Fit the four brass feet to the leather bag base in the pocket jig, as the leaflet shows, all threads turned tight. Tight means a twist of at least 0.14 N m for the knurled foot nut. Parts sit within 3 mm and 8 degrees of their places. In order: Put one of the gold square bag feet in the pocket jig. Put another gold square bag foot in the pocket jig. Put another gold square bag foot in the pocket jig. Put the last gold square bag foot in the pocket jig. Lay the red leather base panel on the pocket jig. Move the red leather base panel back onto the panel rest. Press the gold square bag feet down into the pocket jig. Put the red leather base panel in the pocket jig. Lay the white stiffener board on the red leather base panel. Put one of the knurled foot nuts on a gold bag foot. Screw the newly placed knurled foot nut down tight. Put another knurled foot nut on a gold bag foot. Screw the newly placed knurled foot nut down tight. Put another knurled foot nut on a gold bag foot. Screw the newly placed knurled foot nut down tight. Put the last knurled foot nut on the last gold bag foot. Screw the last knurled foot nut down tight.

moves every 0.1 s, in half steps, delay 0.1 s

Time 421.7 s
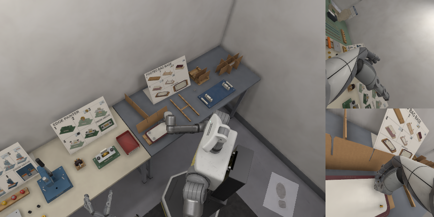C557 R525920495500600500493499600013t516535634i526564635m506564635r489546561e611897470 L433810321481482597598498519103t509510633i525388635m507387635r489387631e540856243

R502498501500474500500t500499500i500501500m500500501
R501498503500426500500m500501500e574456573
R504498501500396500500t500499500i500501500
R506498500497388501500t500499500i500502500m500502499
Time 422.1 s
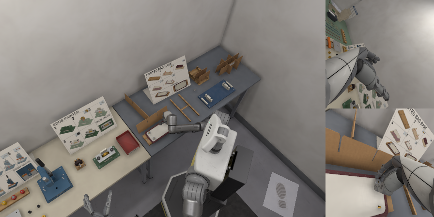C557 R525920495500600501471499596016t516533634i526565635m506565636r489546561e618893475 L432810321481482597598498519103t509510633i525388635m507387635r489387631e540855243

R504498499497386501500t499497499i500504500m500504499e584388616
R502498501497386501500i500504500m500504500
R503498499497386501500t500499500m500504500r500499502
R503496499497388503500r500499505
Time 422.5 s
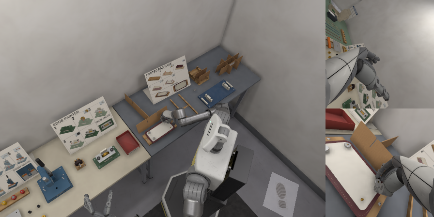C557 R525920495501600502410501544023t515530634i526569635m506569635r489546561e634871499 L433809321481482597598498519103t509510633i525388635m507387635r489387631e540856243

R503496499495392502500i500501500r500499506
R502496501496398501500m501500500r500499506
R502496505496406501500r500499505
R503494510496416501500r500499504
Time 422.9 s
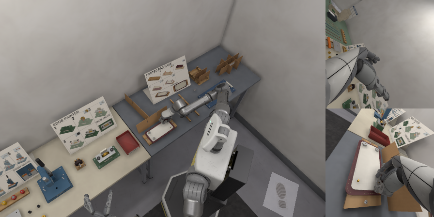C557 R525921493501600502406501467024t515530634i526570635m506571635r489545567e628840521 L433809321481483597598498519103t509510633i525388635m507387635r489387631e540856243

R504494508498422499500i499501500
R504494501498414499500
R503494497496398499500
R499494496496388499500
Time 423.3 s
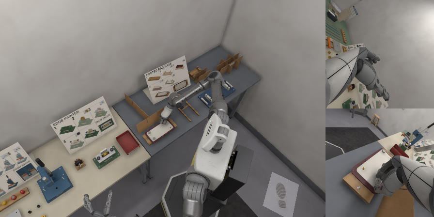C557 R526921495499600502442501418025t515530634i525571635m507571635r489544571e611823529 L432810321481482597598498519103t509510633i525388635m507387635r489387631e540856243

R499496497499386497500
R499498497499388496500
R499498497501388496500
R501498498501388498500e407520480
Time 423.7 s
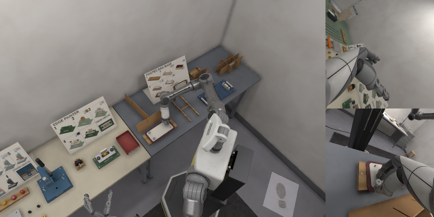C557 R526920495498600500520500402025t515530634i525571635m507571635r489544571e594830528 L433810321481483597598498519103t509510633i525388635m507387635r489387631e540856243

R501498498501388498500
R500496500503416497500
R500498500503460497500
hold
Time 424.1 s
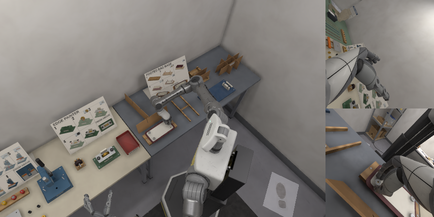C557 R525920495499600499581501441025t515530634i525571635m507571635r489544571e579833525 L432810321481482597598498519103t509510633i525388635m507387635r489387631e540856243

hold
Ri500502500
R503498499t500503500i500498500m500497500
Rt501504500m500496500
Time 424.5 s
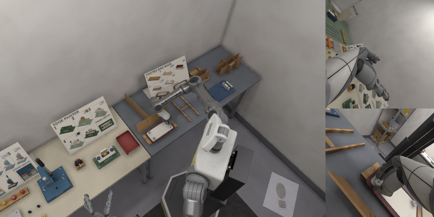C557 R525920495500600500584500445025t515530634i525572635m507571635r489544571e578834525 L433809321481483597598498519103t509510633i525388635m507387635r489387631e540855242

Rm500496500
Rt501504500i500497500m500496500
Rt500498500m500496500
Ri500497500m499500500
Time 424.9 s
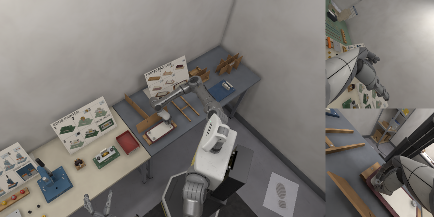C557 R525920495500600500584500445018t516533634i525568635m507566635r489544571e578834525 L433810321481482597598498519103t509510633i525388635m507387635r489387631e540855242

Ri500497501m500501500
Ri500497501
Ri500496500
Ri500494500
Rt500501500i500498499m500499500
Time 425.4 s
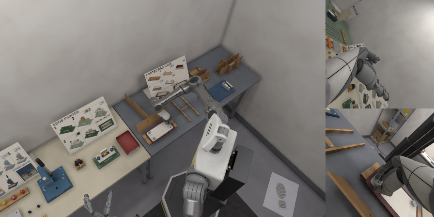C557 R525920495500600500584500445018t515531634i525565636m507567635r489544571e578834525 L433810321481483597598498519103t509510633i525388635m507387635r489387631e540855242

Rt500506499i500497499m500497499
Rt501510498i499496498m500495498r500500497
Rt500506499i499497499m500497499
R502498501500528500500t500503499m500498499r500500497
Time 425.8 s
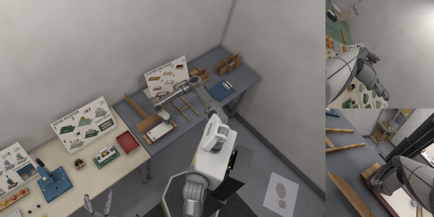C557 R525920495500600500584500445015t516533634i526563636m507565635r489544570e578834525 L433810321481483597598498519103t509510633i525388635m507387635r489387631e540855242

R503498499500572500500t500504499i499496499r500500497
R502500501499600502500t500506498i499495498m499497499r500500497e564488518
R502500501499610502500t500507498r500500497
R502498501499612502500t500508498i499495498r500501497
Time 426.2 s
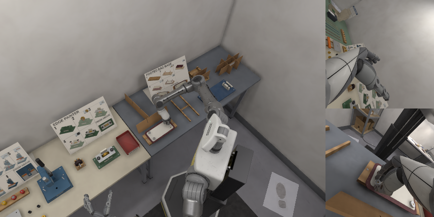C557 R525920495500600501553501415014t516533634i526563636m507565635r489544566e585832527 L433810321481482597598498519103t509510633i525388635m507387635r489387631e540855242

R502498501497612503500t500509498i499494498m500497499r500501497
R502498501499610504500t500509497r500501497e585464511
R503500503499610502500t500510497i499493498m500496498r500501498
R503500503499604502500t500509498
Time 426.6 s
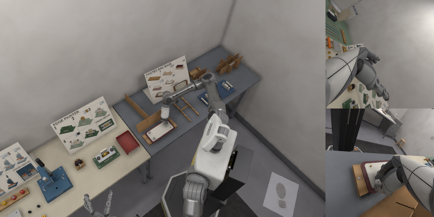C557 R525920495501600501475501403013t516534634i526563635m506564635r489545562e603827529 L433809321481483597598498519103t509510633i525388635m507387635r489387631e540855242

R503498499499594504500t500508498r500502499e577502493
R501498496499584504500t499508498m500496499e593558476
R501500496501584504500t500508498
R503500497501590504500t500510497e598624437
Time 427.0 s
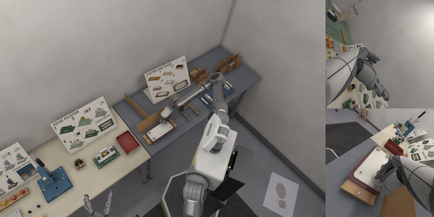C557 R525920494502600500418501442013t516534634i526562635m506564634r489547560e619828527 L432810321481482597598498519103t509510633i525388635m507387635r489387631e540855242

R501498496501598504500t500510497
R502498501503606503500t500510497
R502498501504610501500t500510497
R500500500504612501500t499510498
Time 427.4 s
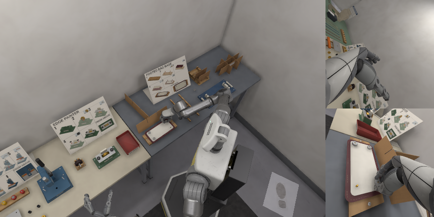C557 R525920495501600499400501508013t516534634i526562635m506564635r489547560e636856510 L433809321481483597598498519103t509510633i525388635m507387635r489387631e540855242

R500498500504612501500t499509498
R502498501504612501500t499510498
R503500499503612499500t499510497
R501498498503612499500t499510497e388582391
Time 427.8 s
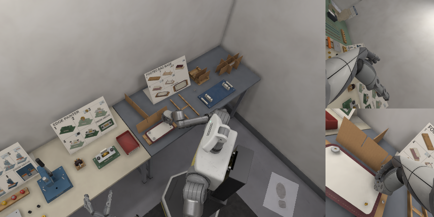C557 R525920495499600499438500578013t516534634i526562635m506564635r489547560e629885484 L433810321481483597598498519103t509510633i525388635m507387635r489387631e540856243

R501498498503588497500t499510497
R501498498501546496500t499510497
Rt499509497
Rt499509497
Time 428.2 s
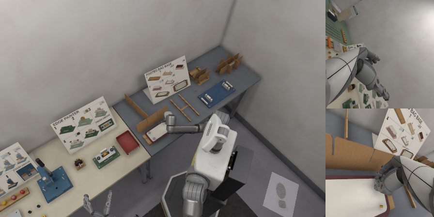C557 R525920495499600499493500600013t516535634i526563635m506564635r489547560e611897468 L432810321481482597598498519103t509510633i525388635m507387635r489387631e540856243

Rt499507498i498494498m500497499
R503498499502502501500t499504499i499497499m500498499
R502498501502504501500t500500501i500499500m500499500
R502498501500478500500t500499500i500501500m500501500
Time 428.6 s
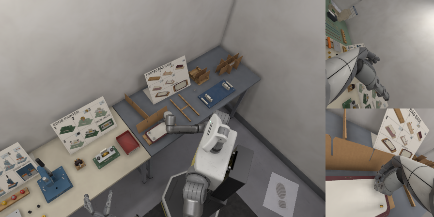C557 R525920495499600500494500600013t516535634i526563636m506565635r489547560e611897468 L433810321481482597598498519103t509510633i525388635m507387635r489387631e540856243

R502498501500430500500e569460569
R504498501500394500500t500499499m500501499
R506498502500380500500i500502500m500501500
R504498501497378501500t499496500i500504500m500504500e589380627
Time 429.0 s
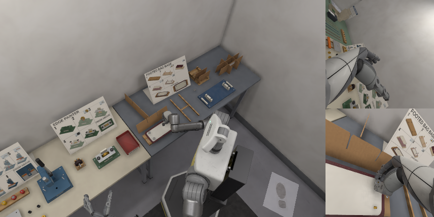C557 R525920495500600501463499593016t516533634i526564636m506566636r489547560e623890479 L432810321481482597598498519103t509510633i525388635m507387635r489387631e540856243

R503498499497378501500i500504500
R503498499497376503500t500498500i500504500m500503500r500499502
R503498499495376502500i500504500r500498505
R502496501495386502500t500501500r500499506
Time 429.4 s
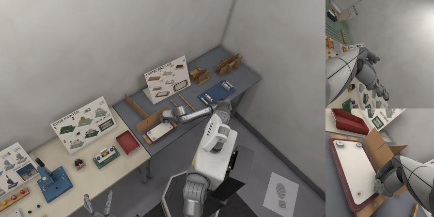C557 R525920494501600502402501518024t515529634i526569636m506570635r489547561e636863506 L433810321481482597598498519103t509510633i525388635m507387635r489387631e540856243

R502496505496404501500r500499505
R504496508496416501500r500499504
R504498508498418499500
R504498506498418499500e425458520
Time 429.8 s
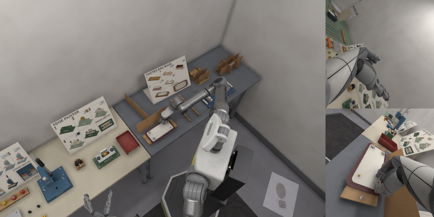C557 R525920494500600501416501446025t515530634i526571636m506571635r489545568e622831526 L433810321481483597598498519103t509510633i525388635m507387635r489387631e540856243

R503498499498418499500i499500500
R501498496496440499500
R501498498496472499500
Rr500499501
